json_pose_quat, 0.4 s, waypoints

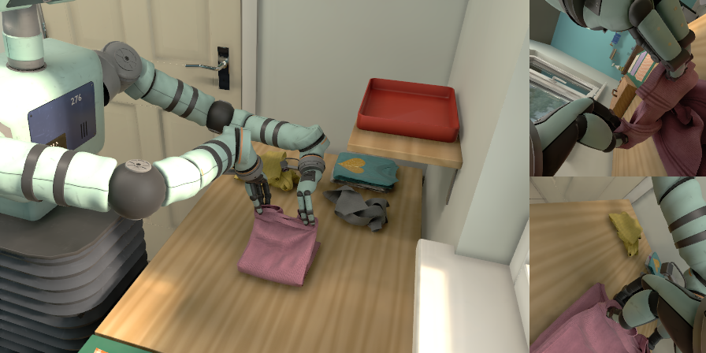R 470 171 107, 27 -24 -93, 8 97 -23, 1, tips 14 35 103, 17 48 105, 4 48 105. L 587 167 108, 28 -38 -88, -2 92 -40, 0, tips 11 -34 104, 18 -46 105, 3 -47 106. Base. Camera 728 -653 723, -25 82 -52, 95 31 2
{"right": {"position": [0.470, 0.171, 0.107], "rotation": [0.142, 0.026, 0.982, -0.119], "gripper": 0.001, "thumb": [0.014, 0.035, 0.103], "index": [0.017, 0.048, 0.105], "middle": [0.004, 0.048, 0.105]}, "left": {"position": [0.587, 0.167, 0.108], "rotation": [0.135, -0.040, 0.969, -0.201], "gripper": 0.000, "thumb": [0.011, -0.034, 0.104], "index": [0.018, -0.046, 0.105], "middle": [0.003, -0.047, 0.106]}, "base": [0.000, 0.000, 0.000]}

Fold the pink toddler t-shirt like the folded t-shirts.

{"right": {"position": [0.472, 0.197, 0.071], "rotation": [0.156, 0.021, 0.977, -0.142], "gripper": 0.000, "thumb": [0.016, 0.061, 0.089], "index": [0.017, 0.028, 0.096], "middle": [0.004, 0.037, 0.100]}, "left": {"position": [0.588, 0.194, 0.072], "rotation": [0.143, -0.042, 0.960, -0.238], "thumb": [0.014, -0.047, 0.099], "index": [0.017, -0.037, 0.102], "middle": [0.004, -0.040, 0.103]}}
